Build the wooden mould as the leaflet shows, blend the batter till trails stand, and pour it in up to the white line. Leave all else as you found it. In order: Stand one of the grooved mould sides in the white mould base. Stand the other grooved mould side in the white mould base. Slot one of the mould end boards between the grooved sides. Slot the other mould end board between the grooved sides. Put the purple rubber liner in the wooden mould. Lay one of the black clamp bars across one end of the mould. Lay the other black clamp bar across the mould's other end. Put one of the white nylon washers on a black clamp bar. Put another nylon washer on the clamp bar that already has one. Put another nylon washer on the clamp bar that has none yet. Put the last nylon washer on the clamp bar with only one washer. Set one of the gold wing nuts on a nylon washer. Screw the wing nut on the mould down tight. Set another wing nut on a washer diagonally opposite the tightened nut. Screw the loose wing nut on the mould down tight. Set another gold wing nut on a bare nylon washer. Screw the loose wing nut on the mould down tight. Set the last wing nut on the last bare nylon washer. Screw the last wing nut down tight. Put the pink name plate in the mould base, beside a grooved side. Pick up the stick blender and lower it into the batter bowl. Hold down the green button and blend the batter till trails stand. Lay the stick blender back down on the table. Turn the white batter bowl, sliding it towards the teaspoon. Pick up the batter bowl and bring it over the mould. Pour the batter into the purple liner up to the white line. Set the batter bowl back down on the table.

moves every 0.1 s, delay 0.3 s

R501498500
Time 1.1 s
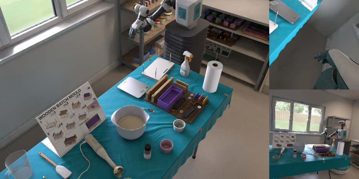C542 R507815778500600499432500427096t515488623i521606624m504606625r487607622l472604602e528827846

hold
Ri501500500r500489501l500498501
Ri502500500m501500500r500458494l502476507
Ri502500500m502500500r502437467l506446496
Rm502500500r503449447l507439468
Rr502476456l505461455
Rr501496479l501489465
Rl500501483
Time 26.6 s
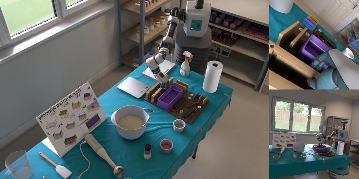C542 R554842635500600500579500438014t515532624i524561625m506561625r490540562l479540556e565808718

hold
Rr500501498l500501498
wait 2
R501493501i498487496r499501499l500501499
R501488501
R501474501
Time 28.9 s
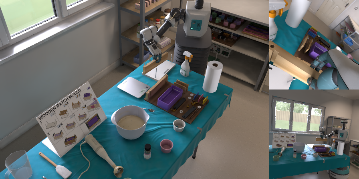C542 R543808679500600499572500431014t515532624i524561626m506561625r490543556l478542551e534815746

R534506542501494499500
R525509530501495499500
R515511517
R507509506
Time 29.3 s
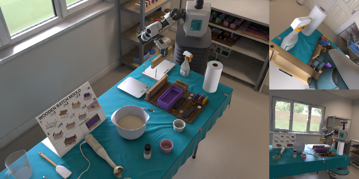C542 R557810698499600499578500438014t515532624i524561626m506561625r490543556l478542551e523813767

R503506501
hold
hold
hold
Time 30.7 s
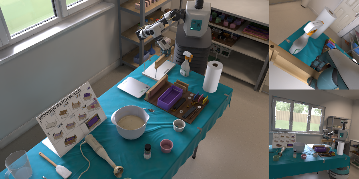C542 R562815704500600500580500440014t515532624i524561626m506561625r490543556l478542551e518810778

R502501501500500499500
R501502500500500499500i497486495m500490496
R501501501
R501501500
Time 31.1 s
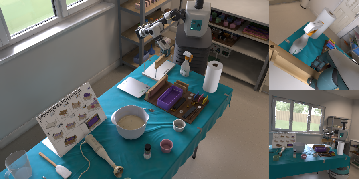C542 R562815704501600500580499440014t515532624i524561626m506561625r490543556l478542551e517808780

hold
hold
hold
hold
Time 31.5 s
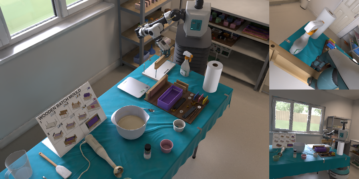C542 R562817704503600500580498440014t515532624i523561626m506561625r490543556l478542551e516808782

R501499501500500499500
R500501501
R499504500500499498500
R499506500500499497500
R499508500
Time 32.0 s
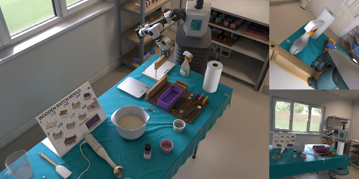C542 R562817704503600500580497441014t515532624i523561626m506561625r490543556l478542551e516808782

R500508500
R501507500
R502504500500500500500
hold
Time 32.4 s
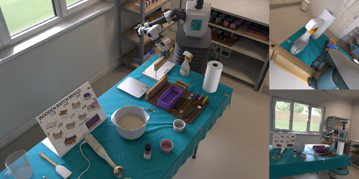C542 R561820704506600500581495441014t515532624i523561626m506561625r490543556l478542551e515805785

hold
hold
R501500500
R502504500
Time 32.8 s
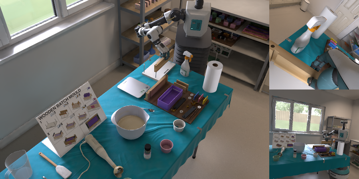C542 R561823704506600500581495441014t515532624i523561626m506561625r490543556l478542551e516807786

R502511500500500502500
R503516500
R503521501500500503500
R503522501
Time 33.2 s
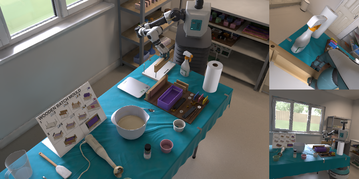C542 R561824704506600500581495441014t515532624i523561626m506561625r490543556l478542551e516808786

R503522501499500502500
R503520500
R502517500
R501511500
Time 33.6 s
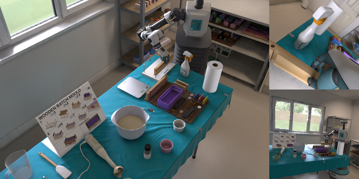C542 R562833704503600500581497441014t515532624i523561626m506561625r490543556l478542551e521816787

R501506501
R501502500t502523492
hold
R502498500
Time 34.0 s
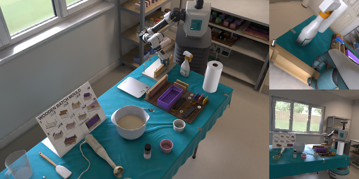C542 R562840704503600499581497441014t515532624i523561626m506561625r490543556l478542551e526823788

hold
hold
Rt501512497i499493498m500495498
Rt500501500i500501500m500499500
R501497501t500498500i500502500m500502500
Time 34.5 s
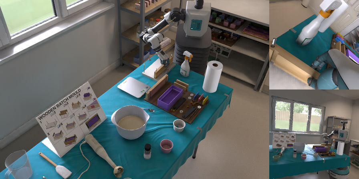C542 R562840704503600499581497441015t515531624i523561626m506561625r490543556l478542551e527823788

R501497501t500496500i500504500m500504500
R501496501t500493500i500508500m500507500r500499502l500499501
R501496500m500507500r500496504l501498505
R501496500t500497500i500504500m500504500r500499505l500499503
Rr500499503l501499506
Rr500501504l500499504
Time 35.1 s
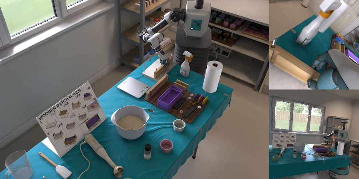C542 R562840704503600499581497441024t515527624i523566626m506566625r490543556l478542551e526823789

hold
Rr500501503l500500502
R502496500r500500502l501500501
R502490500
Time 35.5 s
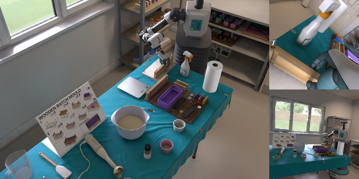C542 R562839704503600499581497441031t514524624i523570626m506570625r490541561l478540557e526822789

R498482498t501504499i500497499m500498499r500499502
R492475495500501500500t501508499i500495499m500496499r500499499l500500499
R482474490499502500500t501503500i500498500m500499500r500499501l500499500
R470477483498503501500t500505499i500497499m500498499r500500499l500500499
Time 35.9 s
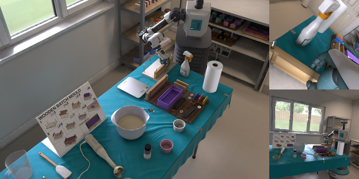C542 R562838704503600499581497441031t514524624i523570626m506570625r490541565l479539559e525822788

R460483476497503501500t500496500i501501500m500501500r500500501l500500501
R455486471497504501500r500500501
R455490467498504500500t500496501m500501501
R458494464498504501500
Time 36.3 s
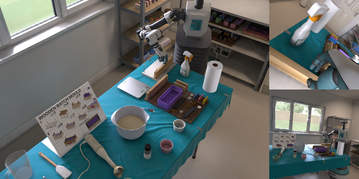C542 R555829700502600498579497439023t515529624i523566625m506567625r490540565l479539559e519812786

R463499459499503501500i500501500
R470504455499503501500
R481508450500502501500
R494510448501500501500
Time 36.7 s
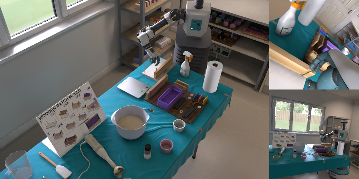C542 R537826688502600495576495435027t515526624i524567625m506568625r490540566l478539560e521814774

R508510446502499501500
R520510448502498502500
R528509452502497502500
R533509457502497502500
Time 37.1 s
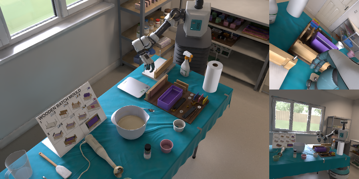C542 R528829669502600495575495434027t515526624i524568625m506568625r490540566l478539560e534818750

R531508466502497502500
R524506477
R514502488500499501500
R506500496
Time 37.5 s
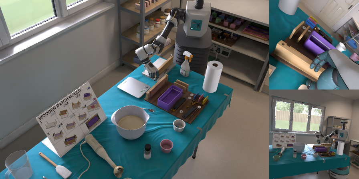C542 R537833650501600499577498436027t515526624i524568625m506568625r490540566l478539560e550813729

hold
hold
hold
hold
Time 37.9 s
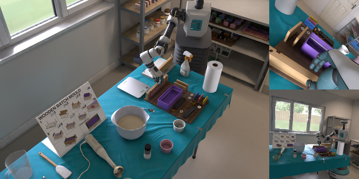C542 R543835643500600500578500438027t515526624i524568625m506568625r490540566l478539560e557810723

hold
hold
R501498502
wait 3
R501501501
R501504501
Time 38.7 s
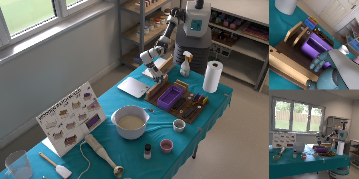C542 R543835643500600500578500438027t515526624i524568625m506568625r490540566l478539560e557810723

R502510501
R502514501
R502517501
R501516501
R501512501
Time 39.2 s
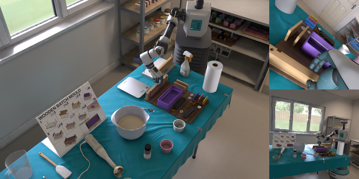C542 R543837643500600500578500438027t515526624i524568625m506568625r490540566l478539560e557811724

R501507501
R501502501
hold
hold
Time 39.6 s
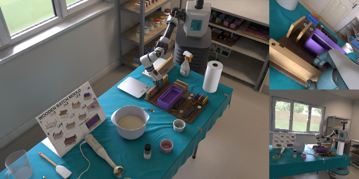C542 R543844644500600500578500438027t515526624i524568625m506568625r490540566l478539560e557813725

Rt500505500i500496500m500495500
hold
Rt500505500i500496500m500495500
Rt500504500i500496500m500500499
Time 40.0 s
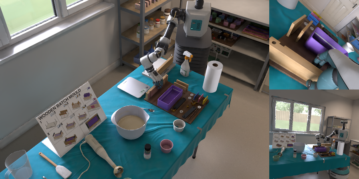C542 R543845644500600500578500438027t515526624i524568625m506568625r490540566l478539560e558814725

Rt500505500i500496500m500501500
Rt500501500i499500500m500499500
Rt500509497i499496499m500495499r500500499l500500499
Rt501517494i498492497m500490497r500500497l501500497
Rt502524491i498488496m499488495
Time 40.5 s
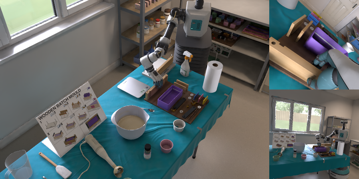C542 R543845644500600500578500438018t515531625i524563626m506565625r490540566l478539560e558814725

Rr500500497
Ri499488496m499488495r500500497l501500498
Rt503523491l501500498
Rr500500497l500500498
Rr500500497l500500498
R501496501
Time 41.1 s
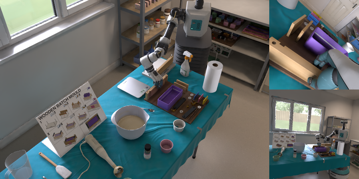C542 R543845644500600500578500438014t515533624i524562625m506562625r490540562l479539556e558814725

R501492501r500501498l500501498
R501488501
R501484501
R501486501r499501499l500501499
R501490501
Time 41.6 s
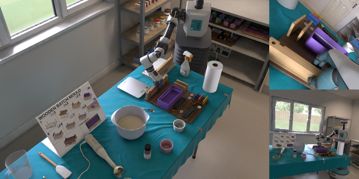C542 R543845644500600500578500438014t515533624i524562625m506562625r491540558l479540553e557813725

R502495501
Rr500501499l500501499
hold
R501497501
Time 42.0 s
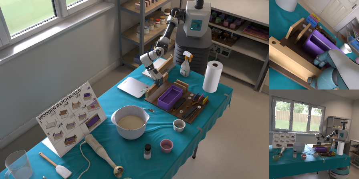C542 R543841644500600500578500438014t515533624i524562625m506562625r490541557l478541552e557812724

R501492501e500492498
R501485501e500483499
R501475501e501472499
R502470501e501466500
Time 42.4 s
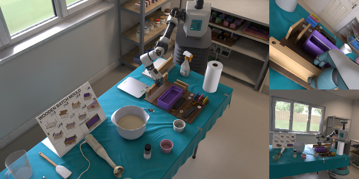C542 R543841643500600500578500438014t515533624i524562625m506562625r490542556l478542551e557812724

R501468501e501464499
R501471501e501466500
R501476501e501468500
R502478501e502470501
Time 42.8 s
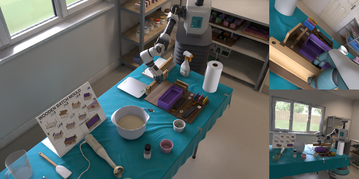C542 R543831643500600499578499438014t515533624i524562625m506562625r490542556l478542551e558804724

R502477501e501470501
R502476501e501469500
R501477501e501469500
R501479501e501470500
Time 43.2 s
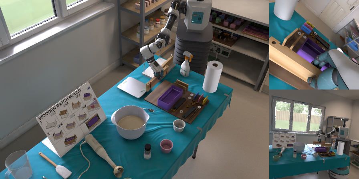C542 R543822643500600500578500438014t515533624i524562625m506562625r490542556l478542551e558792724

R501479501e501471500
R502478501e501470500
R502479502e501469500
R502483502e501470500
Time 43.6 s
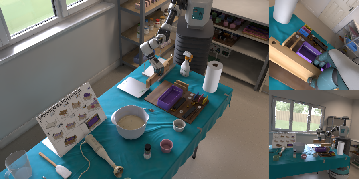C542 R543815643500600500578500438014t515533624i524562625m506562625r490542556l478542551e559781725

hold
R501497501
hold
hold
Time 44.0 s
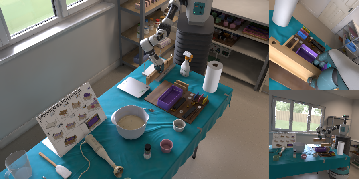C542 R543808643500600500578500438014t515533624i524562625m506562625r490542556l478542551e560770725

hold
hold
R502496502 B499499497
B494495487
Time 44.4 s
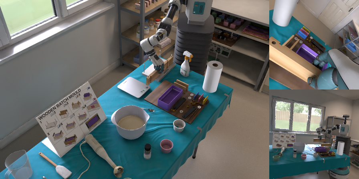C542 R543809643500600500578500438014t515533624i524562625m506562625r490542556l478542551e560769725

B488491475
B486489471
B491492481
hold
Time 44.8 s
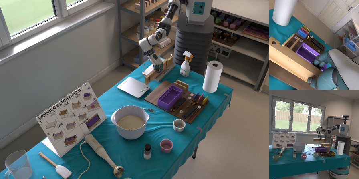C542 R540809646500600500577500436014t515533624i524562625m506563625r490542556l478542551e558769727

hold
hold
hold
hold
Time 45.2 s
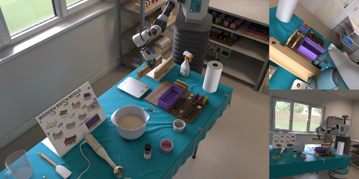C542 R530808657501600499574499432014t515533624i524562625m506562625r490542556l478542551e552769736

hold
hold
hold
hold
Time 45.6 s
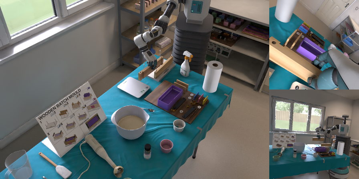C542 R531808655500600500574500433014t515533624i524562625m506562625r490542556l478542551e553769736

hold
R502498508
R503499517500499500500
R504502531
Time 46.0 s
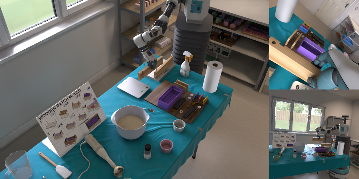C542 R531808655500600500574500433014t515533624i524562625m506562625r490542556l478542551e553769736

R506502542500498500500
R507504552500498500500
R508504556500497500500
R508505558500497500500
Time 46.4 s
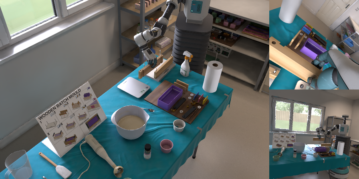C542 R532809663500600500574500433014t515533624i524562625m506562625r490542556l478542551e552776741

R509505559500497500500
R508505559501497500500
R508505558501497499500
R508505558501497499500
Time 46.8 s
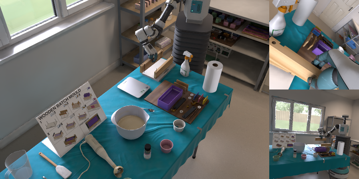C542 R534812684499600499577500436014t515533624i524562625m506562625r490542556l478542551e547793760

R508505557500497499500
R507505551
R506506541500498500500
R505505526
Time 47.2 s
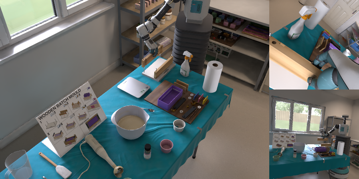C542 R537815707499600499579500439014t515533624i524562625m506562625r490542556l478542551e536797787

R503504512
R502501503
hold
hold
